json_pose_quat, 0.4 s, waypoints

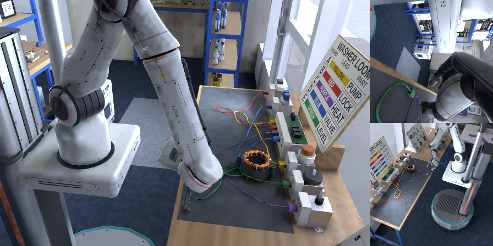R 375 63 925, 32 71 -63, -90 44 5, 27, tips 21 33 176, 22 100 178, 9 62 105, -14 57 94, -30 55 85. Base. Camera 436 -713 1555, -9 85 -52, 99 12 3
{"arm": {"position": [0.375, 0.063, 0.925], "rotation": [0.355, -0.467, 0.771, 0.247], "gripper": 0.027, "thumb": [0.021, 0.033, 0.176], "index": [0.022, 0.100, 0.178], "middle": [0.009, 0.062, 0.105], "ring": [-0.014, 0.057, 0.094], "little": [-0.030, 0.055, 0.085]}, "base": [0.000, 0.000, 0.000]}

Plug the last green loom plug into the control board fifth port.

{"arm": {"position": [0.380, 0.080, 0.881], "rotation": [0.343, -0.503, 0.748, 0.265], "gripper": 0.018, "thumb": [0.022, 0.041, 0.175], "index": [0.022, 0.093, 0.177], "middle": [0.009, 0.062, 0.104], "ring": [-0.014, 0.057, 0.092], "little": [-0.030, 0.056, 0.083]}}
